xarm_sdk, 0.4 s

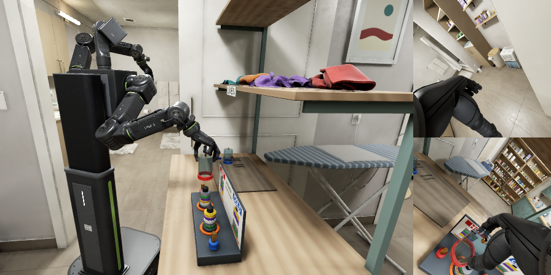R -110 -587 212, 1 0 -100, 40 -92 0, 50, tips 13 8 105, 20 71 106, 5 70 105, -9 35 47, -18 35 42. L 473 32 493, 0 0 -100, -100 0 0, 81, tips 13 10 103, 18 -89 104, 3 -90 105, -11 -90 102, -24 -88 86. Base. Camera -781 -802 493, 92 29 -27, 31 -95 2
right.set_servo_cartesian([-110.2, -586.9, 212.2, 179.8, -0.2, 23.8])
right.set_gripper_position(529)
right.move_thumb(12.6, 7.6, 104.6)
right.move_index(20.4, 70.8, 105.5)
right.move_middle(4.7, 70.0, 105.0)
right.move_ring(-8.5, 35.1, 47.3)
right.move_little(-18.3, 35.0, 42.4)
left.set_servo_cartesian([472.7, 32.1, 492.9, 179.9, 0.1, -89.9])
left.set_gripper_position(850)
left.move_thumb(12.7, 10.3, 103.3)
left.move_index(17.7, -89.0, 104.3)
left.move_middle(3.3, -89.5, 105.2)
left.move_ring(-10.5, -90.1, 102.1)
left.move_little(-23.7, -87.9, 85.7)
base.move(0.0, 0.0, 0.0)

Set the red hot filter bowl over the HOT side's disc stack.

right.set_servo_cartesian([-153.9, -601.6, 212.3, 179.9, 0.0, 18.1])
right.set_gripper_position(376)
right.move_thumb(13.6, 27.7, 101.8)
right.move_index(18.4, 60.8, 104.5)
right.move_middle(5.7, 60.0, 103.0)
right.move_ring(-8.5, 36.1, 46.3)
right.move_little(-18.0, 35.1, 42.3)
left.set_servo_cartesian([471.9, 32.2, 493.0, 180.0, 0.1, -89.9])
base.move(-0.2, 0.0, 0.0)
